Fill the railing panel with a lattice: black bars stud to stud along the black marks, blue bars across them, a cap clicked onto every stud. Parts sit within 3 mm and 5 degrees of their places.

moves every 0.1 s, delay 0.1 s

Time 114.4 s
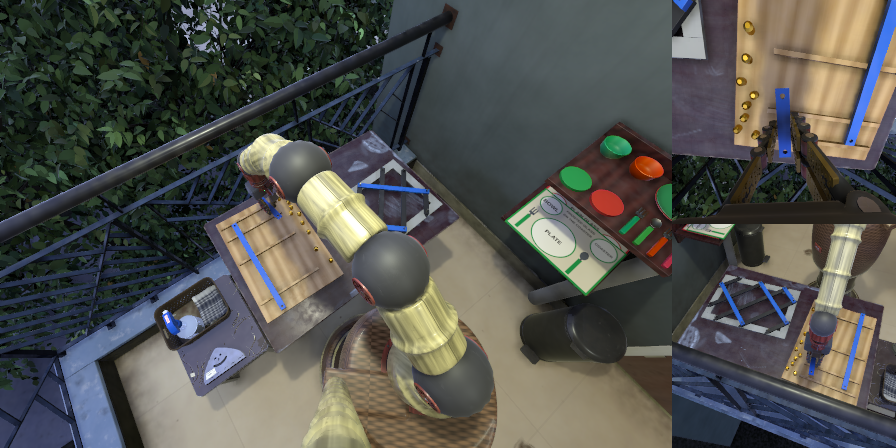C565 R444746384500600499430499429020e493604322

R551498520500492500500
R550497521500492500500
R551497521500492499500
R551498520500493499500
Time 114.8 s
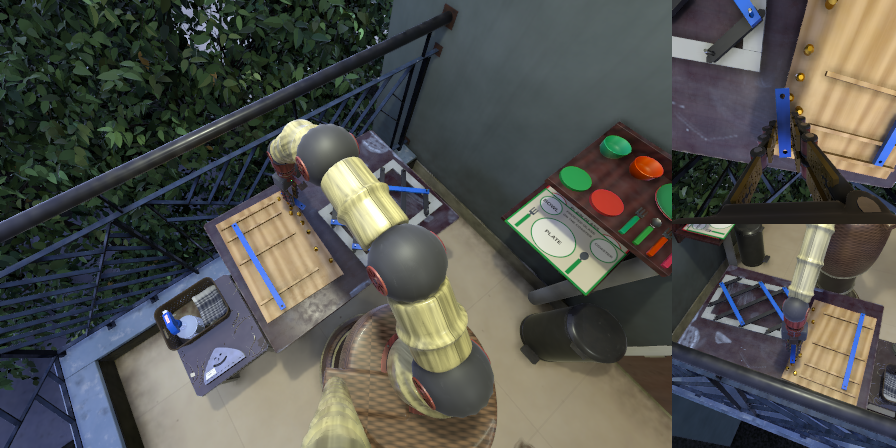C565 R465746393499600500439499421020e504602328

R551498519500493500500
R551497520501492500500
R550497521501492499500
R550497521501492499500
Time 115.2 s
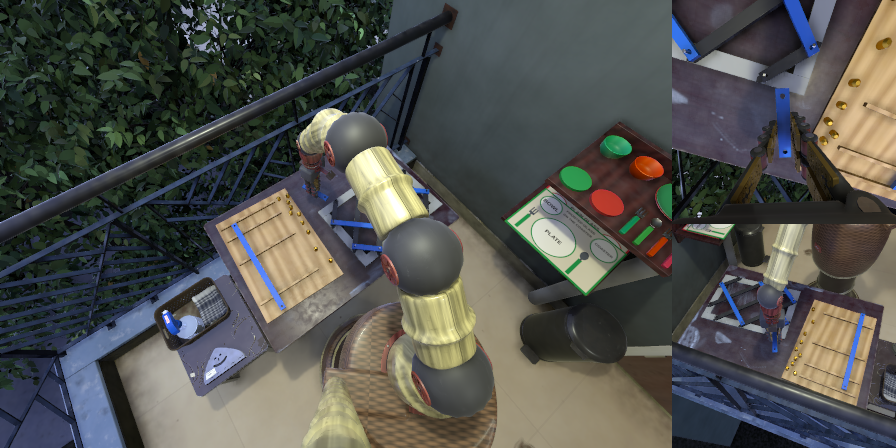C565 R487746402499600499449499414020e517601333

R550497521500492499500
R551497521500493500500
R551498520501493500500
R550498520501492500500
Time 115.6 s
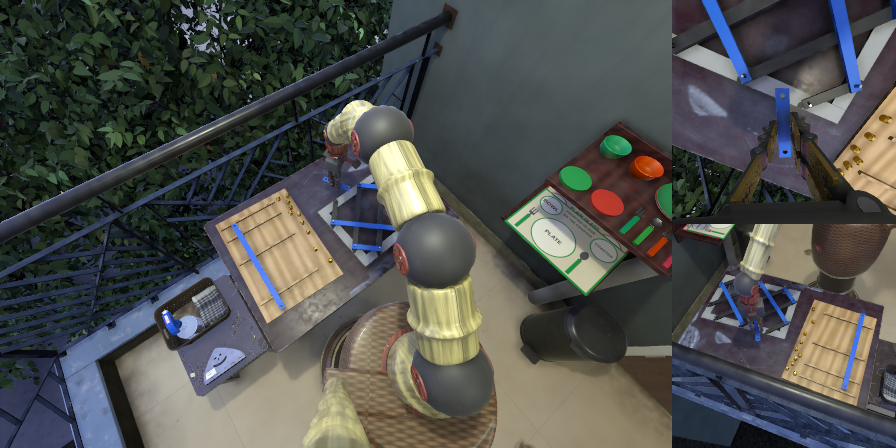C565 R509746411499600499459499409020e529603338

R550497521501492499500
R550497521500492499500
R550498520500493499500
R550498520501493500500
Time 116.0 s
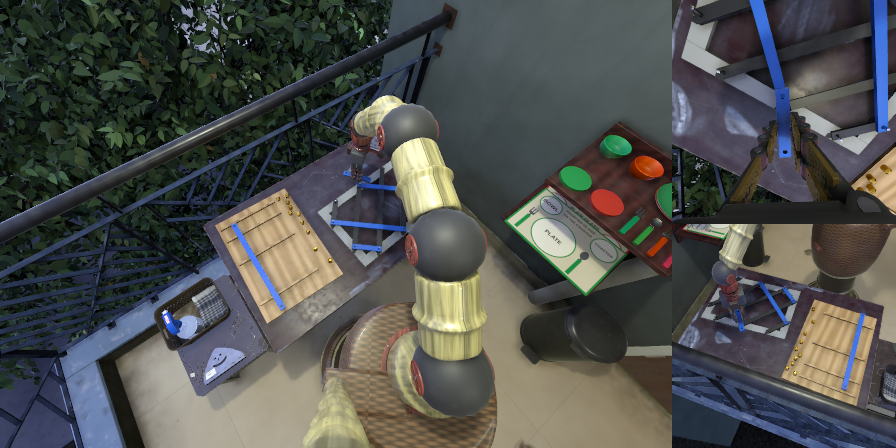C565 R530746420500600499471499404020e541607342

R551497520501492500500
R551497520501492500500
R549498520501493499500
R544500517500493499500
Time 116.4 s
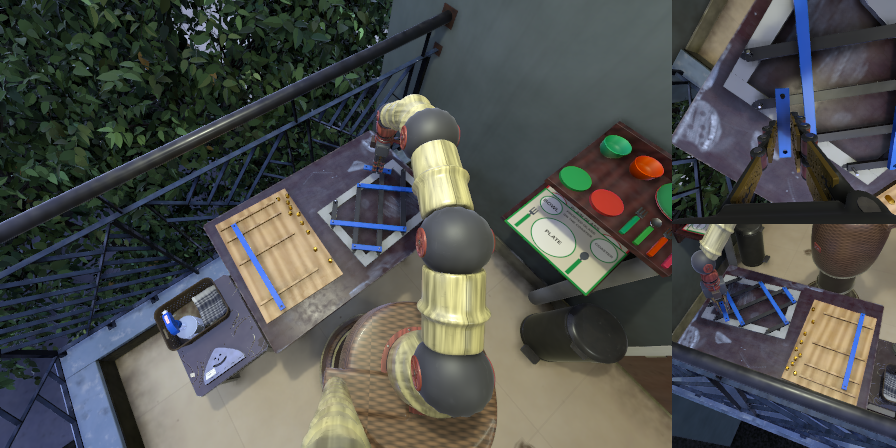C565 R552746429499600500482499402020e553614345

R538503515500494500500
R525507510501496500500
R513511504
R504510500
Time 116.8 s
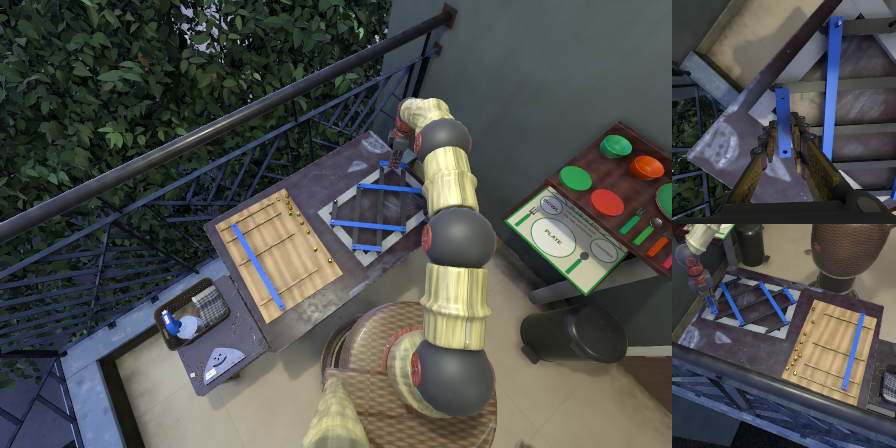C565 R565749435499600499489499401020e559622347

R501507499
R500503499
hold
hold
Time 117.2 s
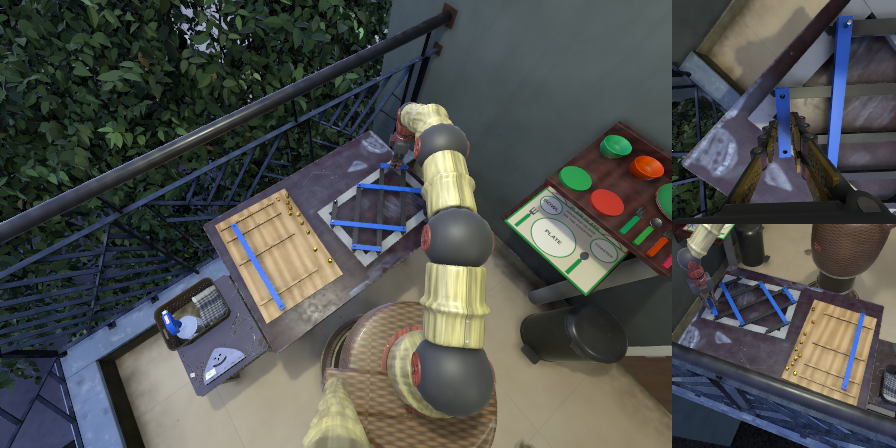C565 R566753435500600500489500401020e559624347

hold
hold
hold
R500497498
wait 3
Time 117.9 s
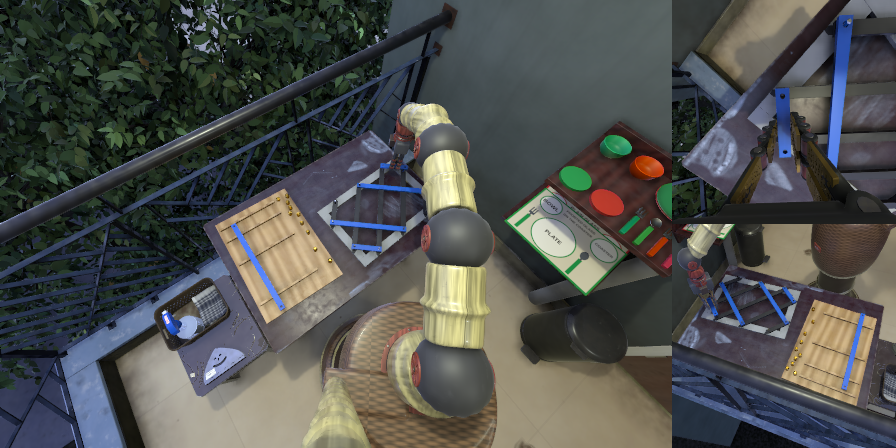C565 R566752435500600500489500401020e559624347

R501500498
R501503498
R501504498
R501503499
hold
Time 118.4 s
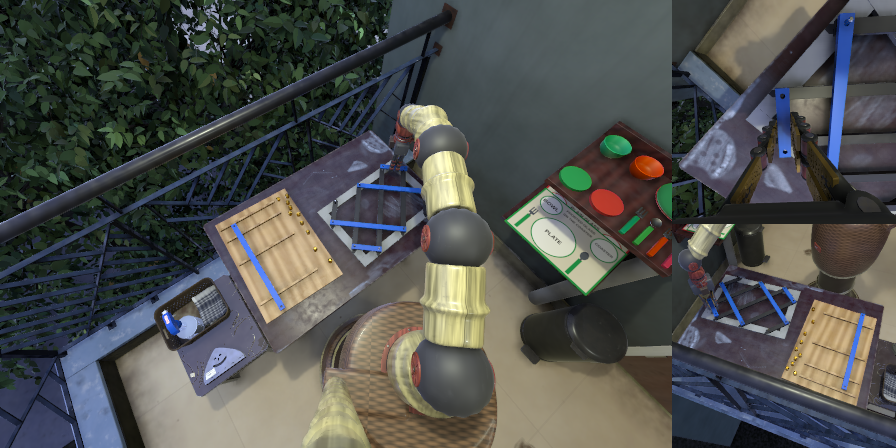C565 R566754435500600500489500401020e559626348

hold
hold
R500502499
R500506499
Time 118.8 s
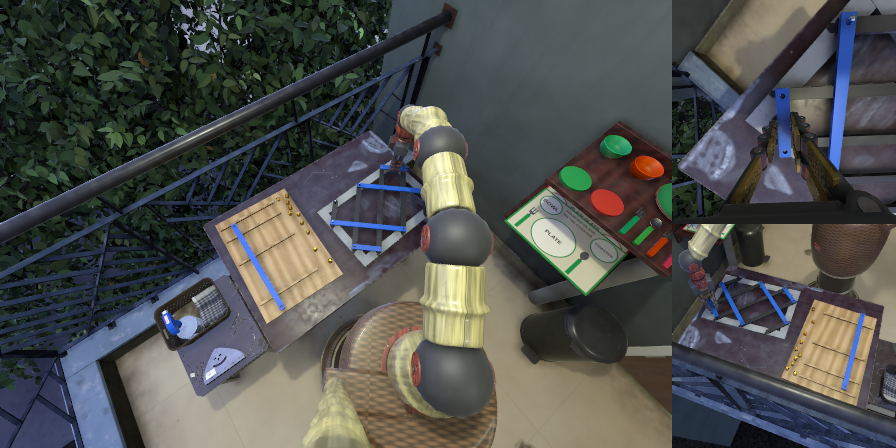C565 R566755435500600500489500401020e559627348

R500508498
R501506499500500500510
R501503498500500500509
hold
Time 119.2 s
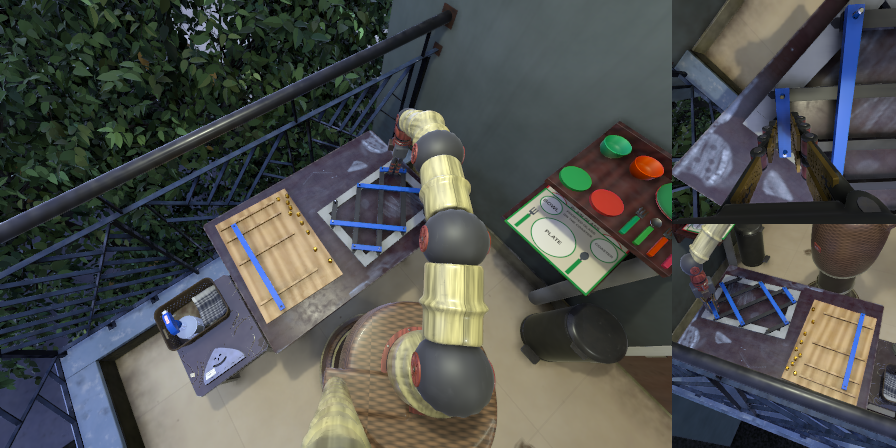C565 R566759435500600499489499401021e559630348

hold
hold
hold
hold
hold
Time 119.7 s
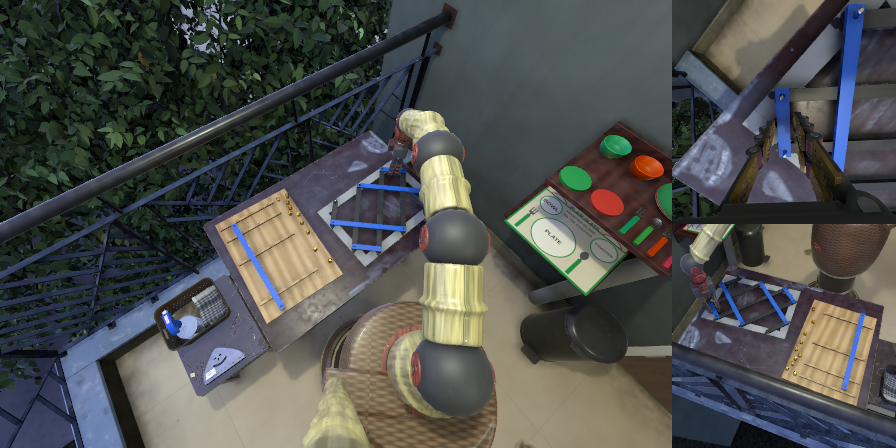C565 R566759435500600500489500401029e559630348

R500491499
R499482498
R493470494500501500500
R485466486500503500500
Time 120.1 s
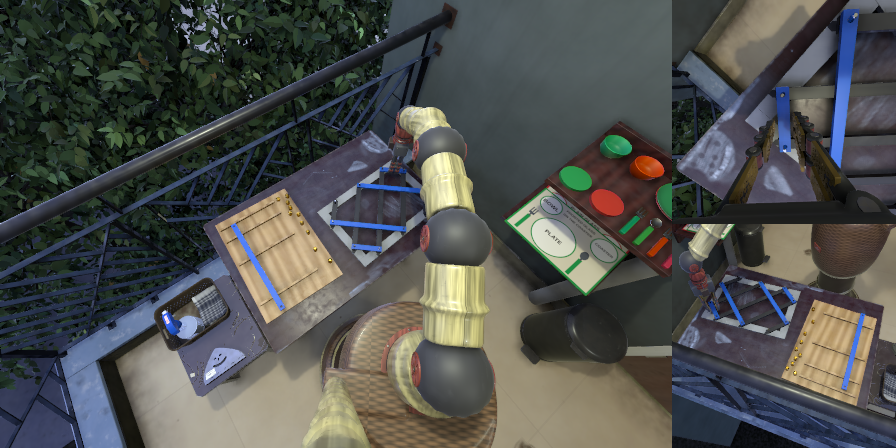C565 R565753434500600500488500401029e558623347

R472473479500505500500
R462487470499507500500
R456496467499507500500
R456498468500508500500
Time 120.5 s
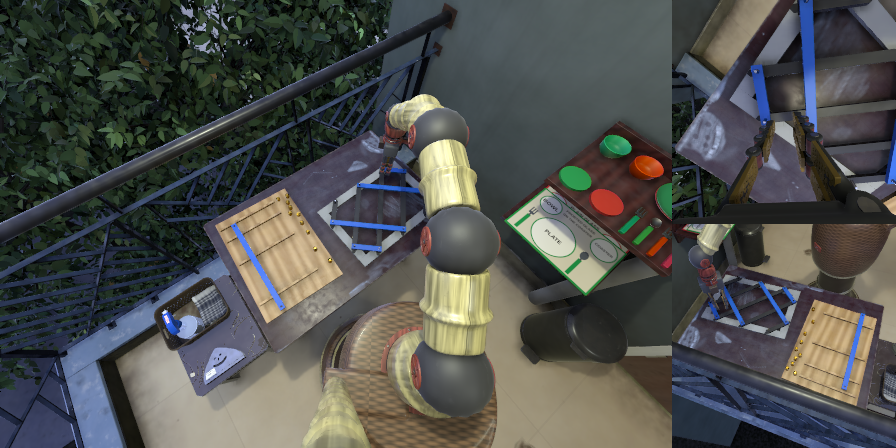C565 R550746424500600500479500402029e550608343

R456498467500508501500
R456498467499507501500
R456498467499507500500
R456498467500508500500
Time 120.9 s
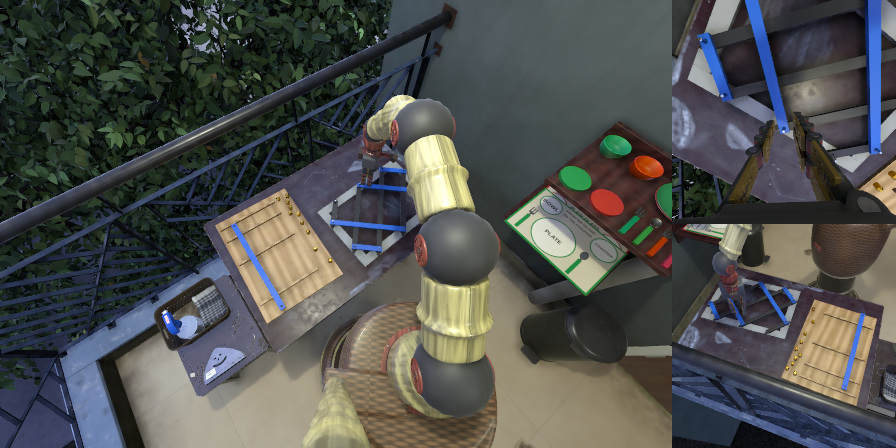C565 R530746410501600500468500405029e539599338

R456498467500508501500
R457498467499508501500
R457499467499507501500
R456498468500507501500
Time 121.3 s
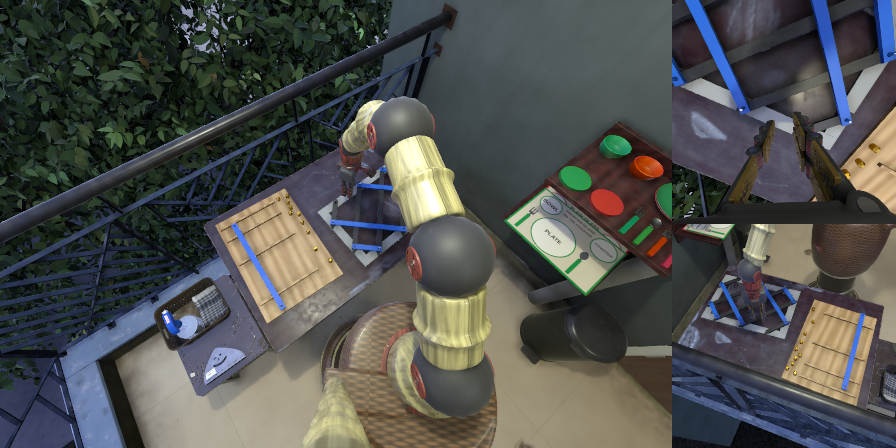C565 R511746396500600500457500410029e528594332

R456498467499508501500
R456498467499508501500
R456498467500507500500
R457498467500507500500
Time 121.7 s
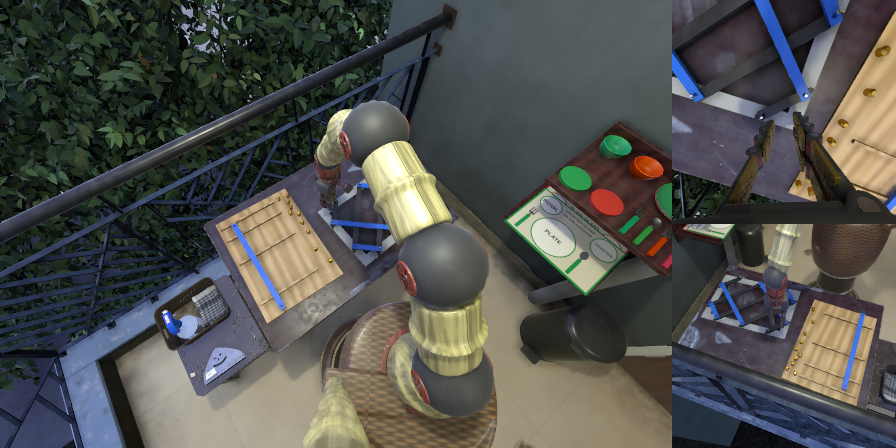C565 R492746382501600500447501415029e515590325

R457498468499508501500
R456498468499508501500
R456498467500508501500
R456498467500507501500
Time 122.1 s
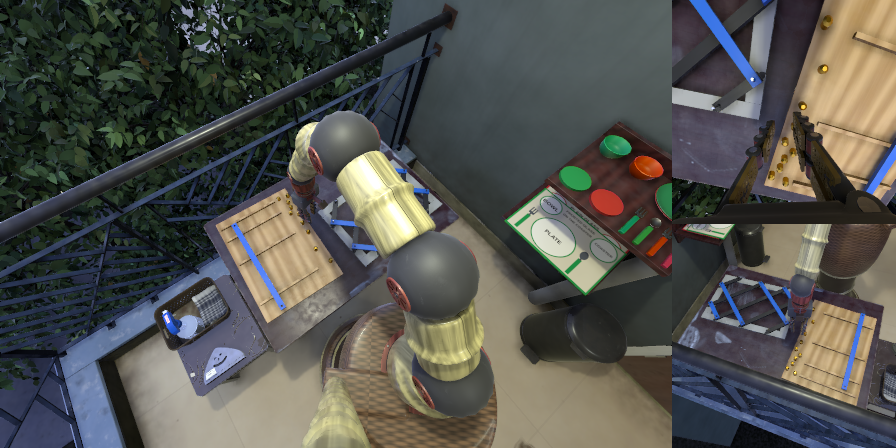C565 R473746368501600500437501422029e504589318

R456498467499507501500
R456498467499508501500
R457498468500508501500
R457498468500508501500
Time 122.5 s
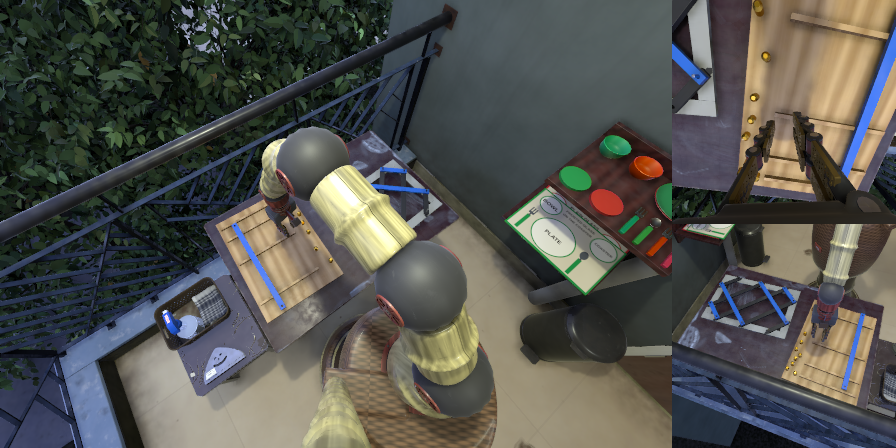C565 R454746355501600500428501430029e492589309

R456498467500507501500
R456499467499507500500
R458499468499507500500
R460500471500507501500
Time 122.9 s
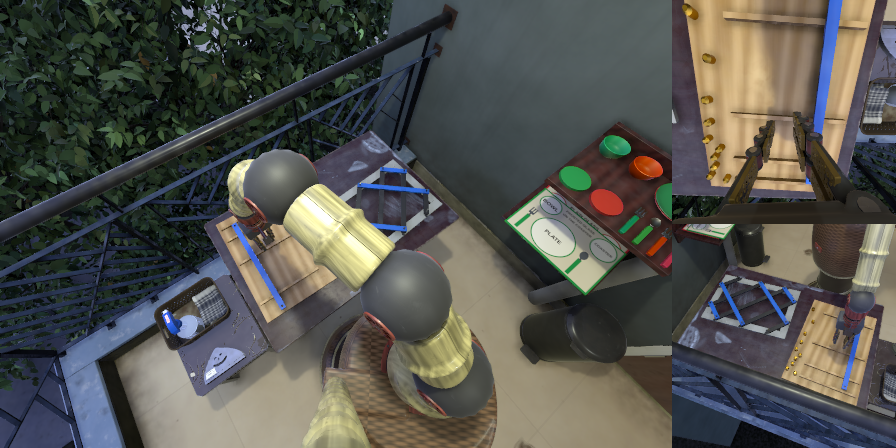C565 R435746341501600500421501439029e481591301

R469506476500506501500
R479511483500504501500
R490512492
R498510498
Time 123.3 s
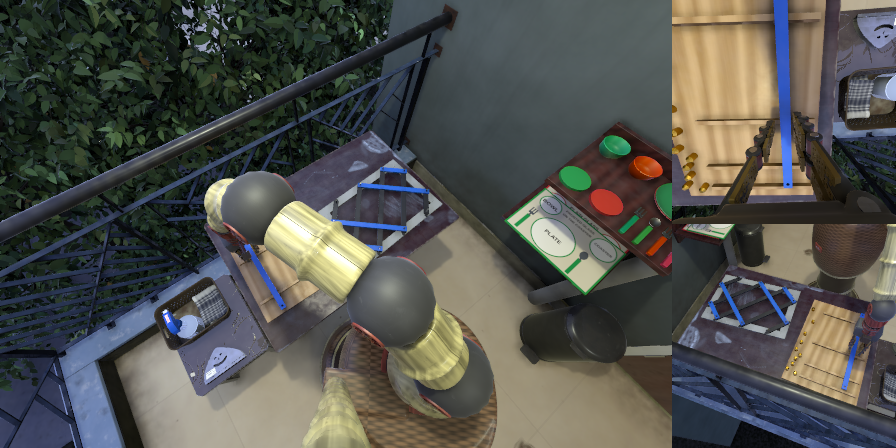C565 R425750334501600500417501444029e475596297

R502505500
hold
hold
hold
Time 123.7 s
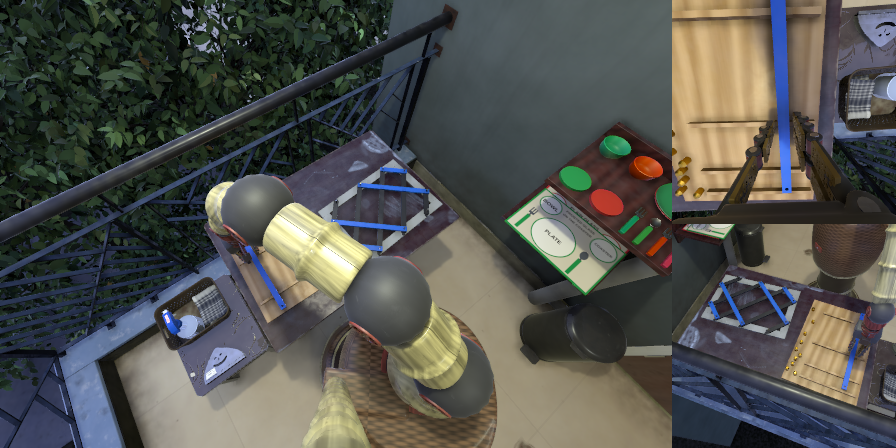C565 R425752334500600500417500444029e475597297

hold
hold
hold
R501498500
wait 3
R501503499
R501508499
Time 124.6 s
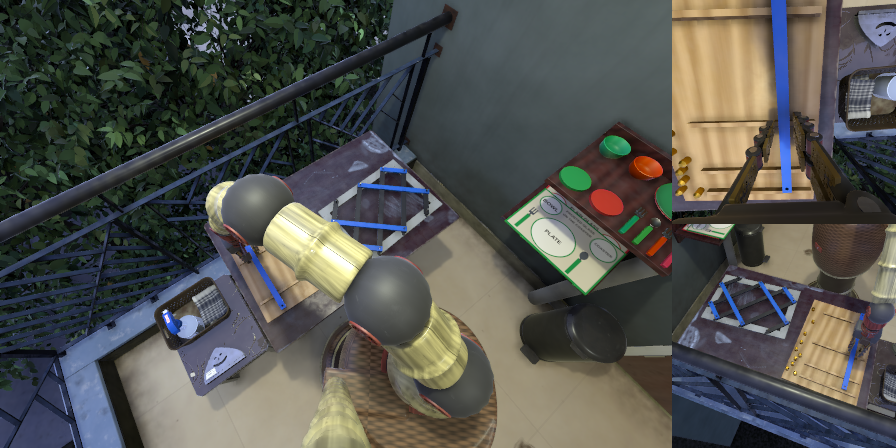C565 R425753334500600500417500444029e475598298

R501513499
R500513499500500500491
R501509499
R501502499
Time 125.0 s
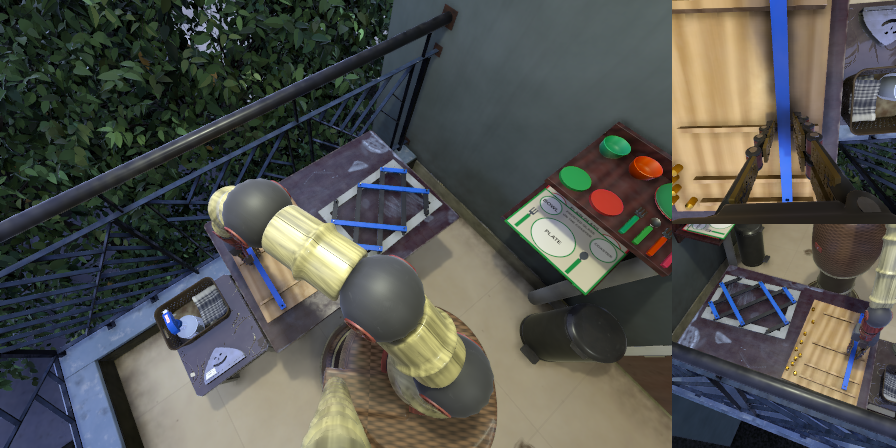C565 R425758334501600500417501444029e473603298

hold
R501498499
R501498499500500500497
R501498499500500500492
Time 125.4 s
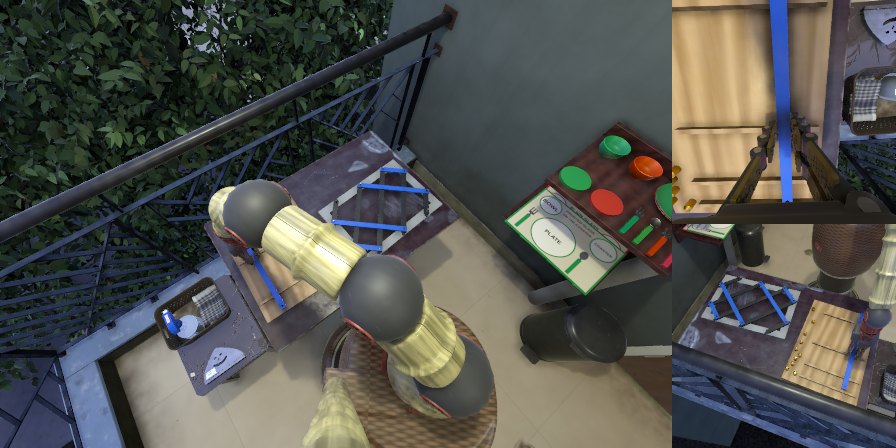C565 R425759334501600500417500444021e473603299

hold
hold
hold
hold
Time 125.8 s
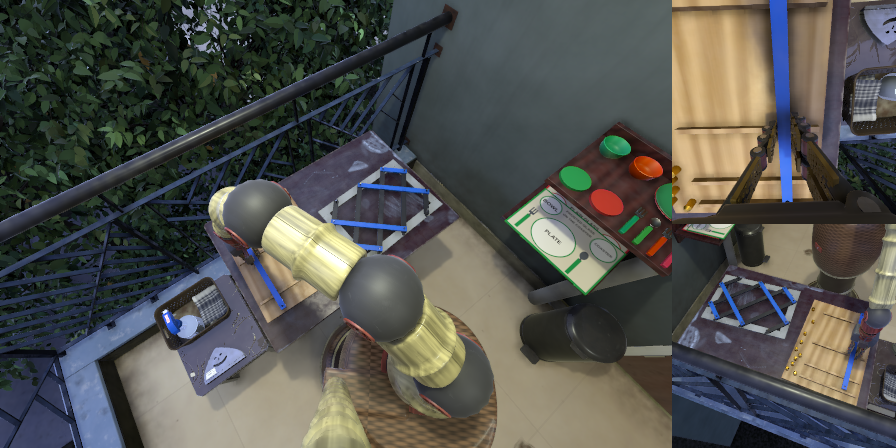C565 R425759334501600500417500444020e473603299

hold
R501491499
R502483500
R507470504500499501500
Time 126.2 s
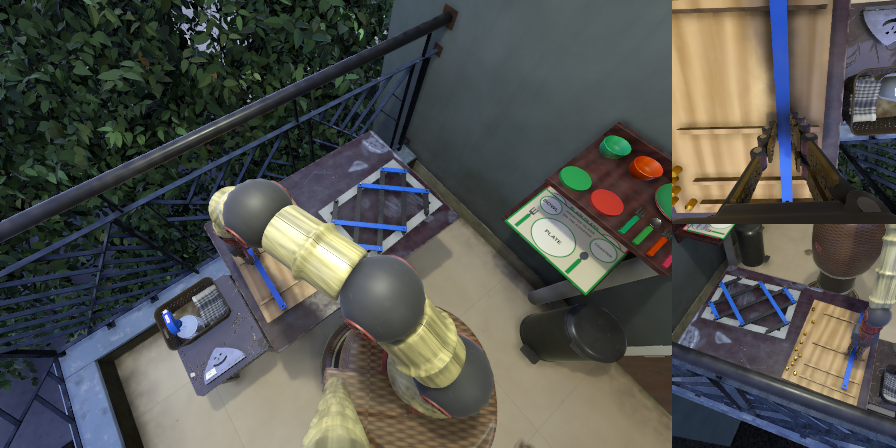C565 R426756334500600500417500444020e475600298

R516463508500497500500
R531469514499494500500
R543483519499491499500
R549493523499490499500
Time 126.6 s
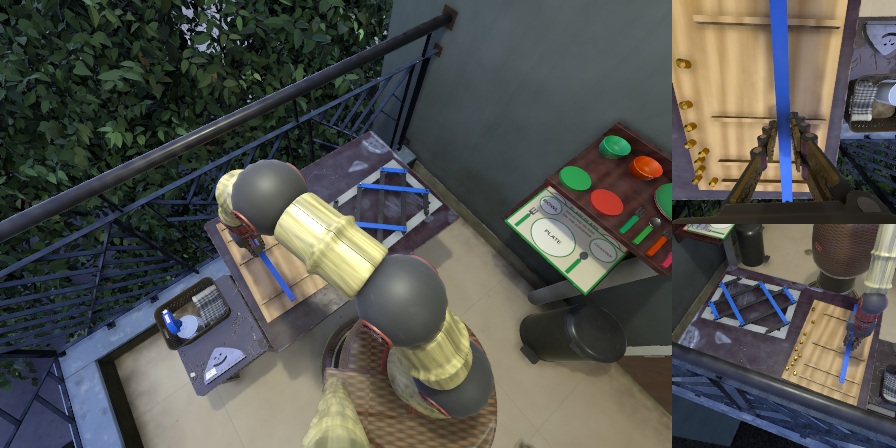C565 R437746340499600500423499436020e483590301

R549496524500490499500
R549497523500491499500
R549497522500491499500
R549496523500491499500
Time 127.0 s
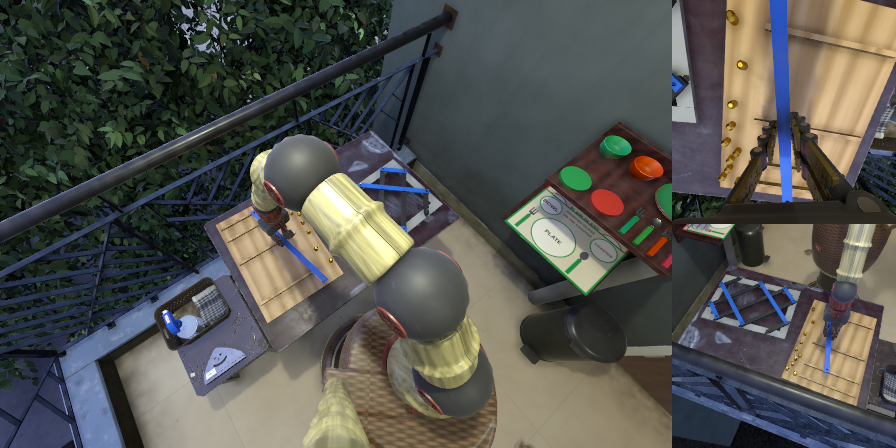C565 R458746350499600500434499425020e495586308

R550497523500490499500
R550497523500490499500
R549497523500491499500
R549496524501491499500
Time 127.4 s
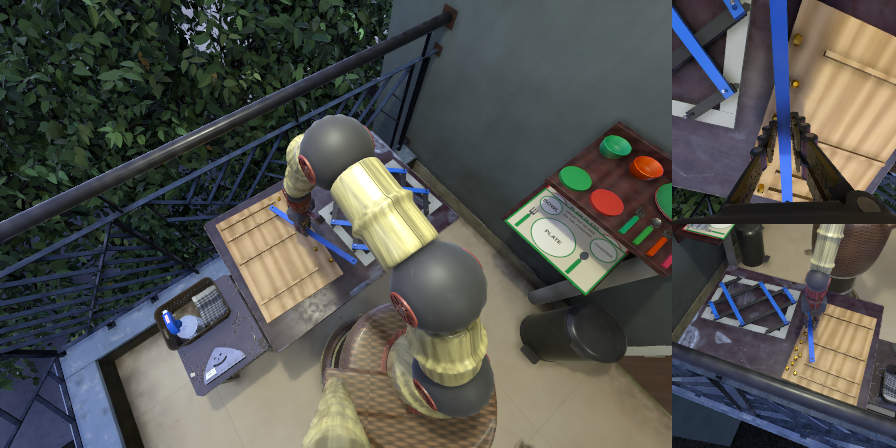C565 R479746360499600499446499416020e507585315

R549497523500490499500
R549497523500490499500
R550497523500491499500
R550497523500491499500
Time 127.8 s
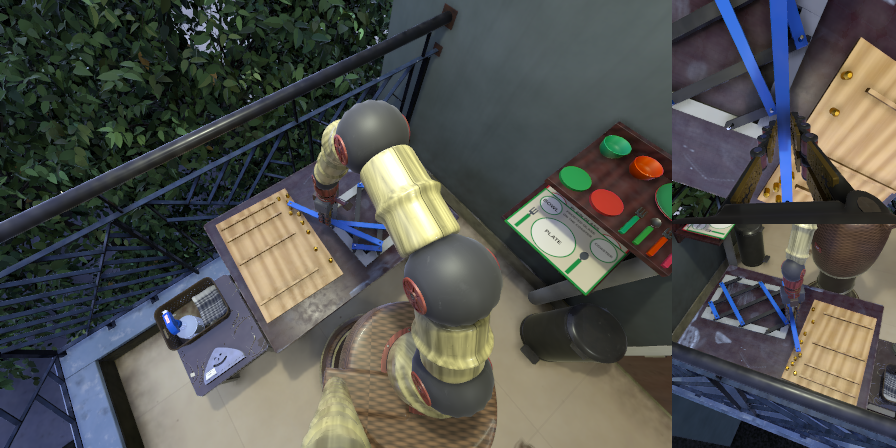C565 R500746370499600499460499408020e520585321

R550497523500490499500
R549496523501490499500
R549496524501491499500
R549496524501491499500
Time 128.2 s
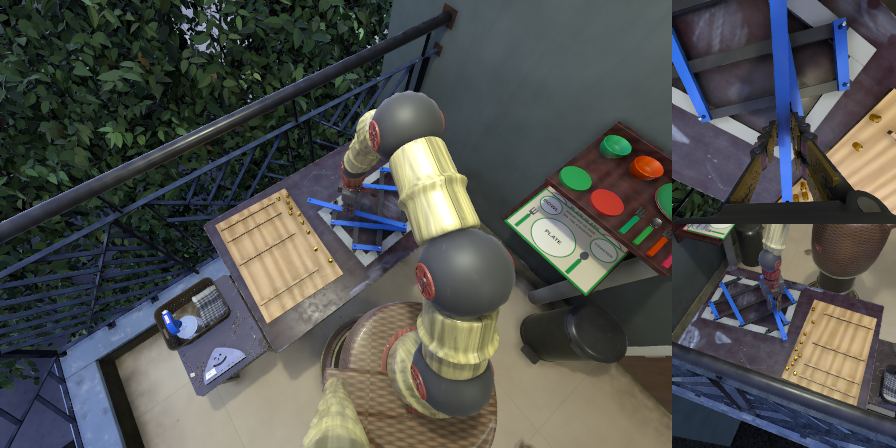C565 R521746380499600500474499403020e533586327

R548497523500491499500
R544500521500492499500
R537503518501493499500
R524507512501495499500
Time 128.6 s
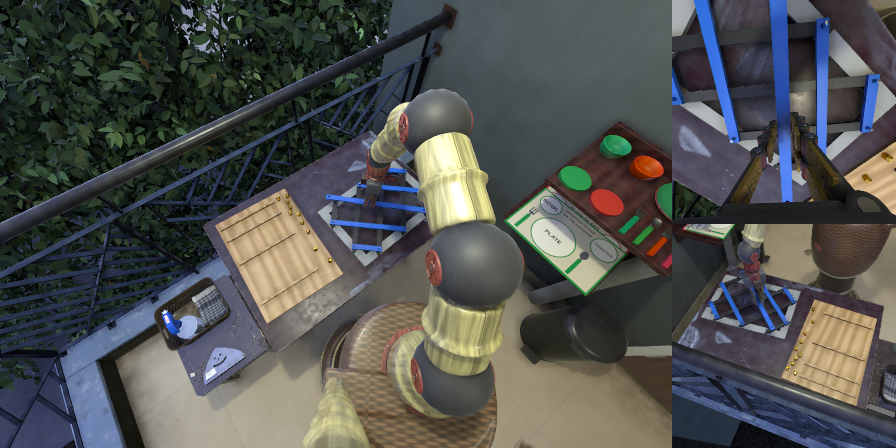C565 R539747389499600499487499401020e544590331

R511509506
R504509502
R501506500
R500502500
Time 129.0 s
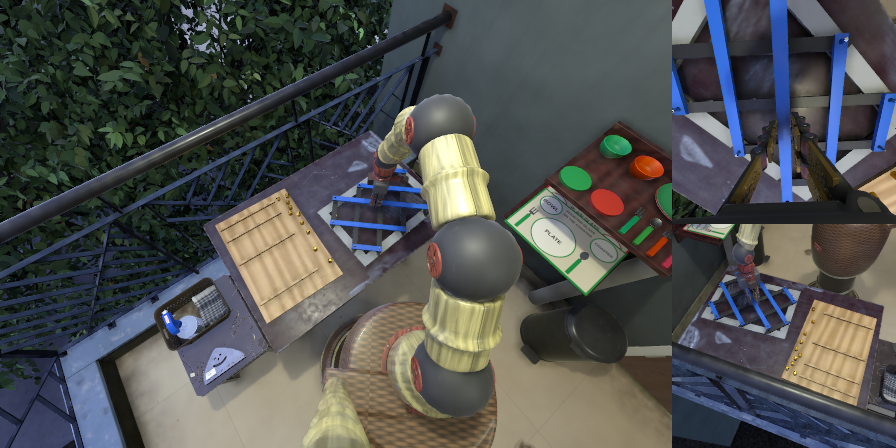C565 R543752390499600500489500401020e546594333

hold
R500496500500500499500
R501496499
hold
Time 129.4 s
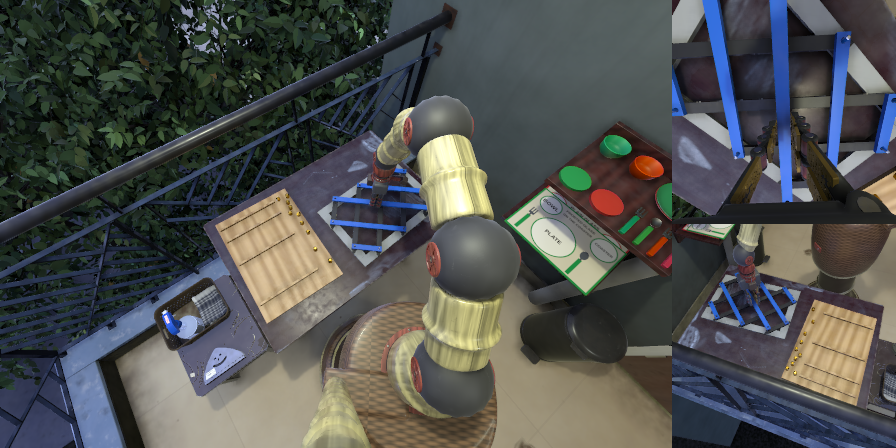C565 R542752390500600500489500401020e546594333

hold
hold
R501499499
R501502499
R501503499
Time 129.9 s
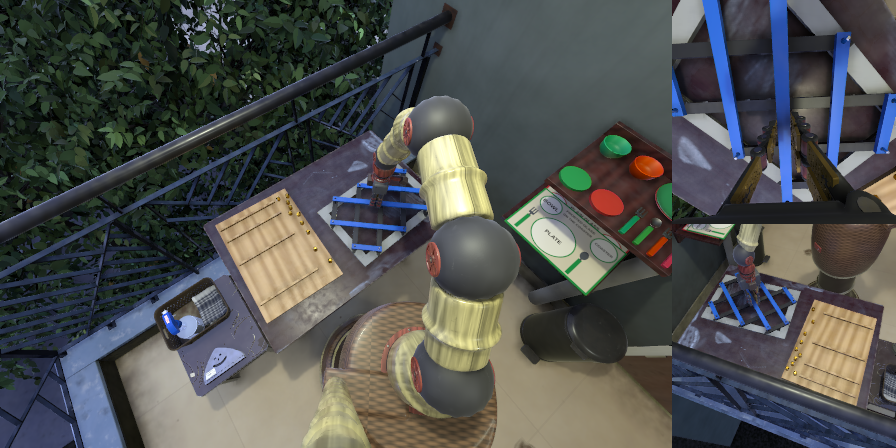C565 R543753390500600500489500401020e546595334

R500502499
hold
hold
R501496499
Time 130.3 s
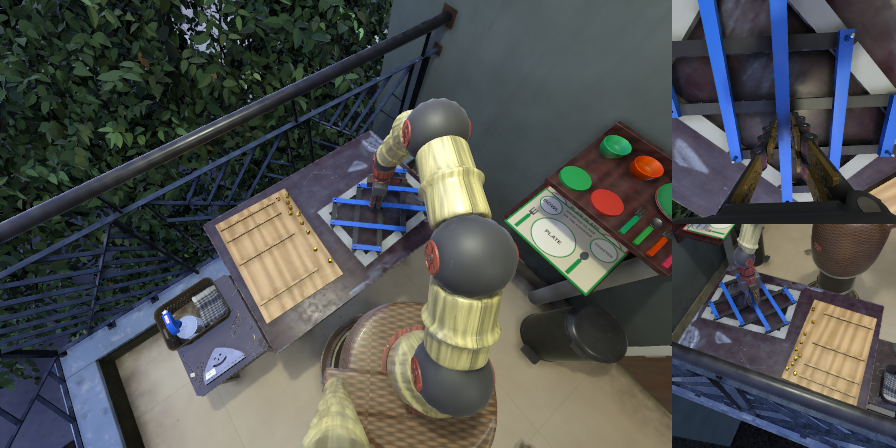C565 R542755390500600500489500401020e546596334

hold
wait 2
R501501499
R501505499
R500506499
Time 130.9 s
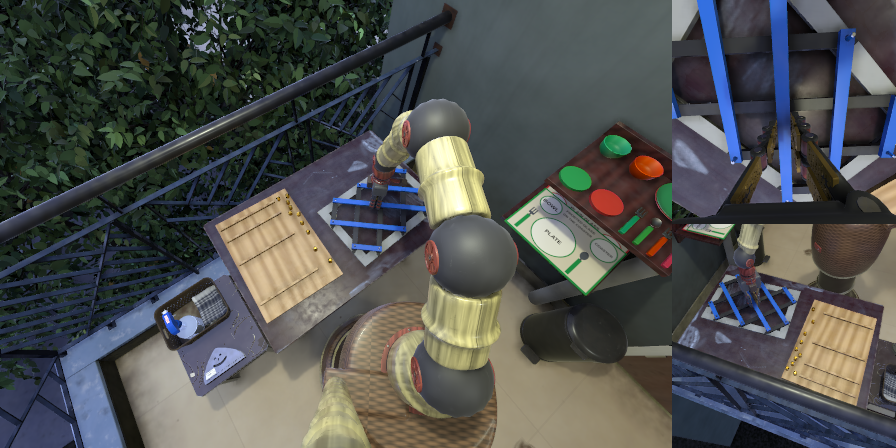C565 R543757390500600499489499401020e546598335

R500505500500500500510
R501502500500500500508
R501499499
hold
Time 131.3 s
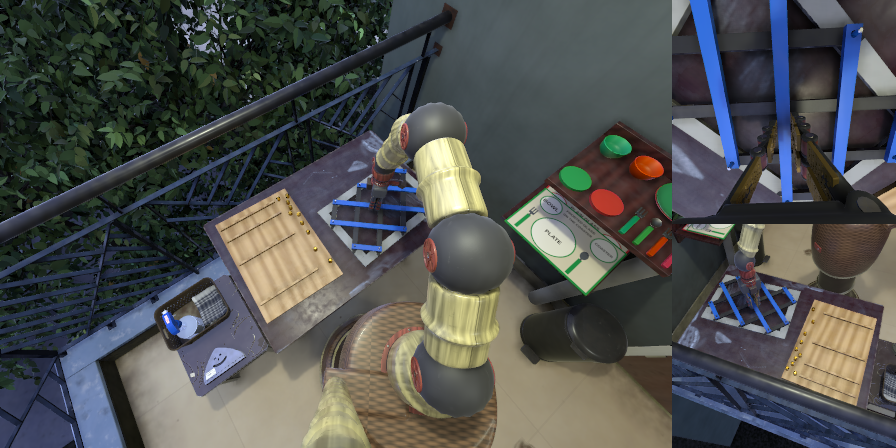C565 R543759391500600499489499401024e546600336

hold
hold
hold
hold
R501492499
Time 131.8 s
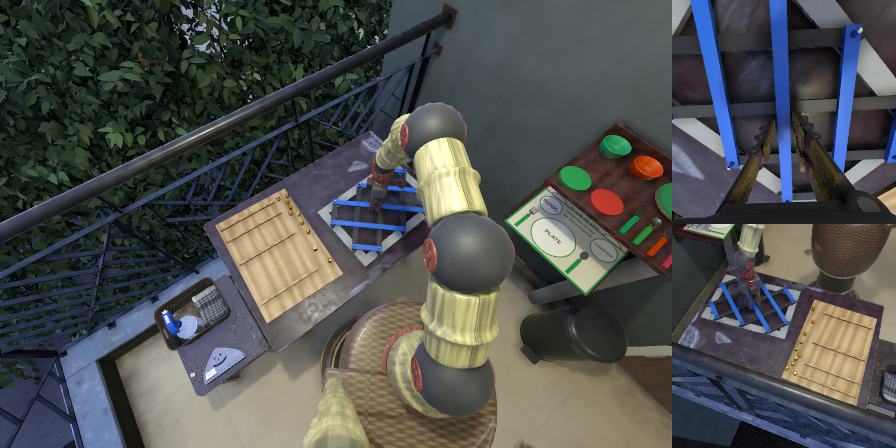C565 R542759391500600499489499401028e546600336

R500484498
R495473497
R486466493500500500497
R472473487
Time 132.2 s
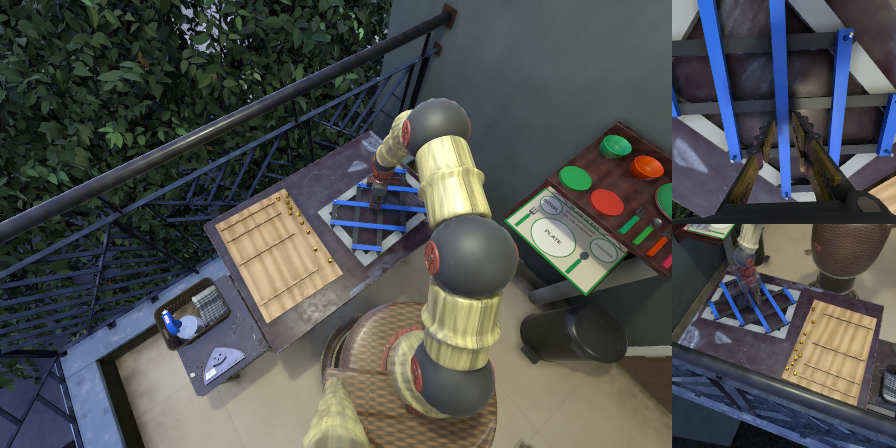C565 R541751390500600500489500401028e544591332

R460485481500500500500
R454495479
R453497479
R453499478
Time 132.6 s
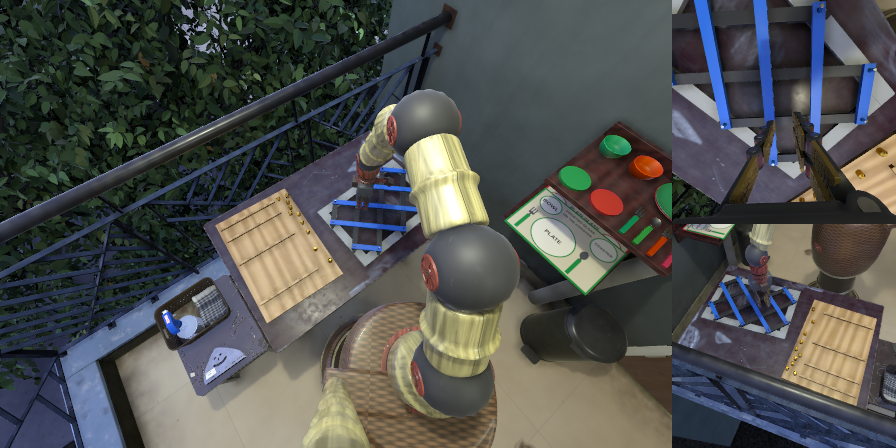C565 R523746383501600500489500401025e532587327

R453499478
R453499478
R453498478
R453498479500499501500
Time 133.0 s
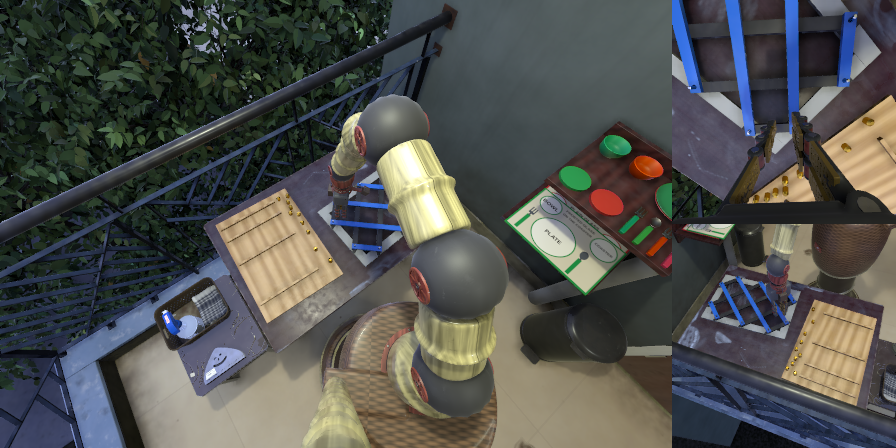C565 R503746374501600500489500401025e519586322

R453498479
R455499480
R459501481
R469506485
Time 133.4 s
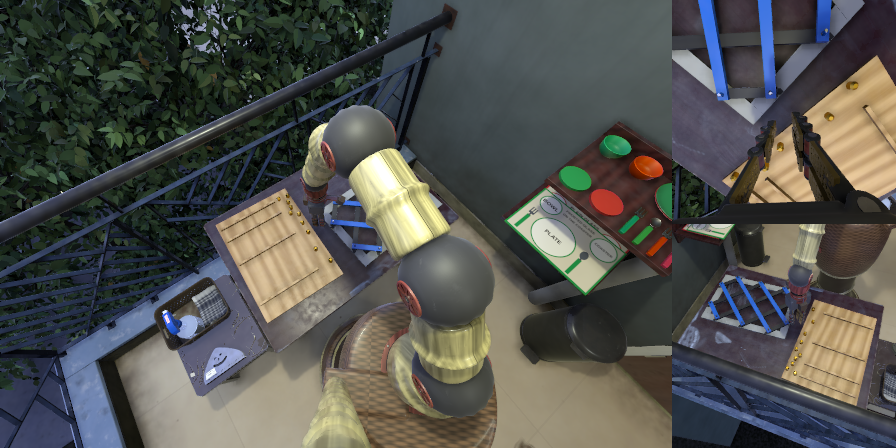C565 R483746365501600500490500401025e508586317

R479511490
R491513496
R498510499
R501505499
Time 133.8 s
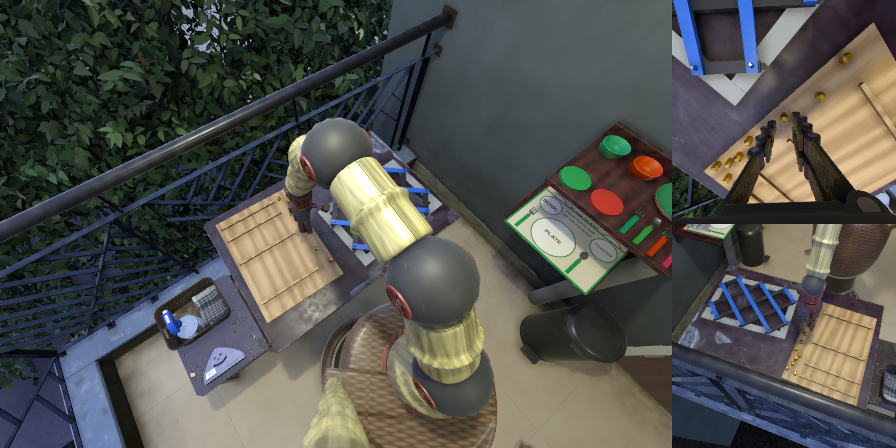C565 R475751362501600500490500401025e503591317

hold
hold
hold
R501504499
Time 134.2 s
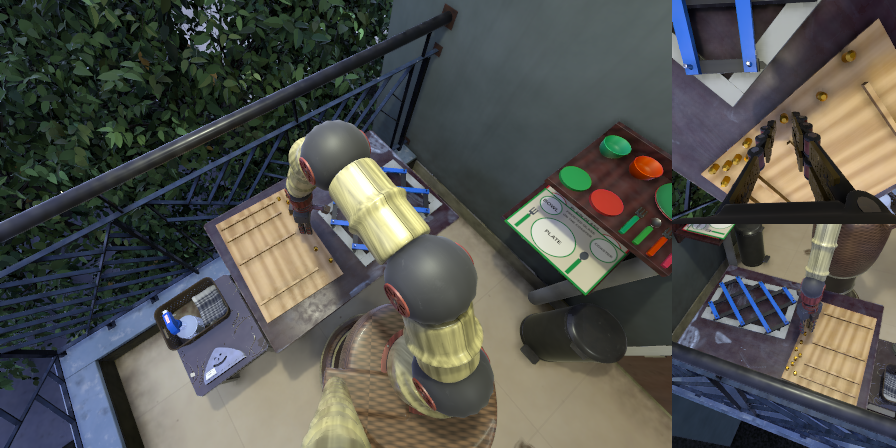C565 R475752362500600500490500401025e503591317

R502511499
R502517499
R501517499500500500490
R500511499
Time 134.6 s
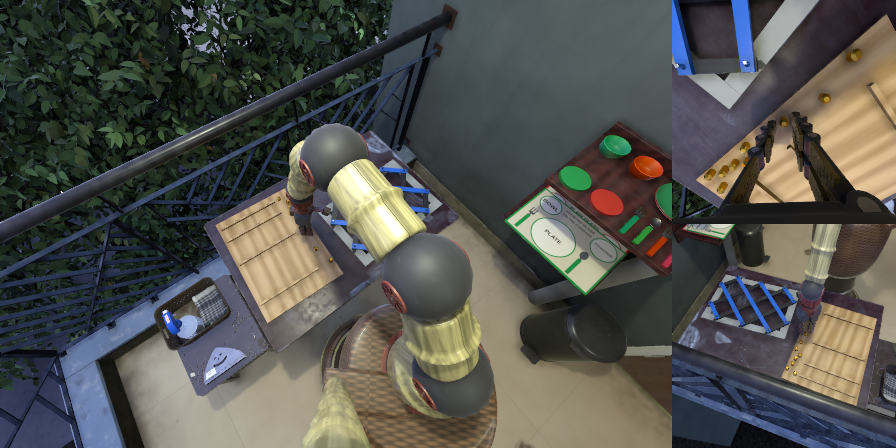C565 R476758362500600500490500401025e502597320

R500504499
hold
hold
hold
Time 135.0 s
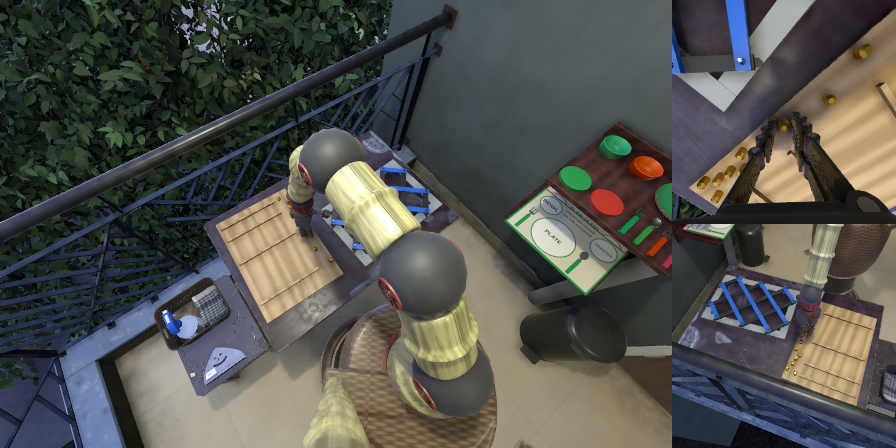C565 R475761362500600500490500401020e502598320

R501498499500500500484
hold
hold
hold
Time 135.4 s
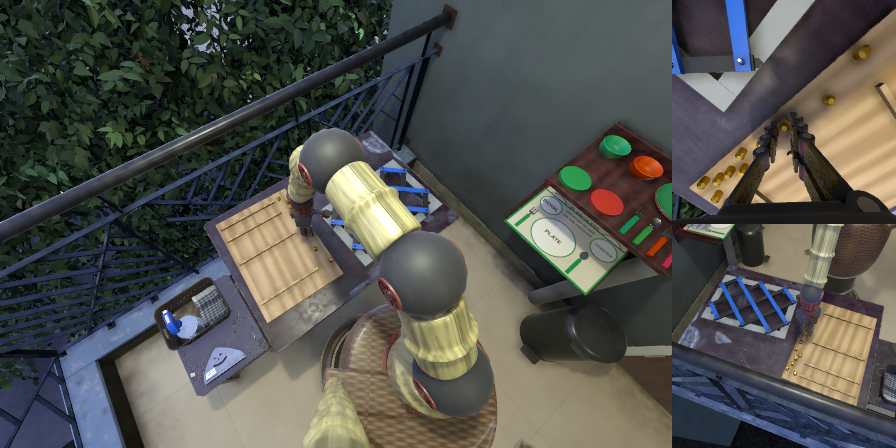C565 R475760362500600500490500401015e502598320

hold
hold
hold
hold
